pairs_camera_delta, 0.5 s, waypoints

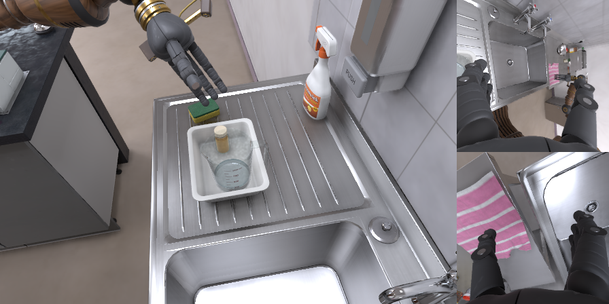R -22 684 250, 8 63 77, 17 -77 61, 126, tips 0 -75 145, 23 74 147, 0 74 147, -23 74 147. L -41 -111 512, 57 82 1, -12 10 -99, 126, tips 0 82 141, 23 -80 143, 0 -80 143, -23 -80 143. Camera 1735, -8 -63 -77

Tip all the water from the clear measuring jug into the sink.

R: position x=+0 y=+0 z=+0 | L: position x=+29 y=+24 z=+16 rotation rx=-50.4 ry=-4.6 rz=-0.1 thumb thumb_x=+0 thumb_y=+1 thumb_z=+0 index index_x=+0 index_y=-1 index_z=+0 middle middle_x=+0 middle_y=-1 middle_z=+0 ring ring_x=+0 ring_y=-1 ring_z=+0
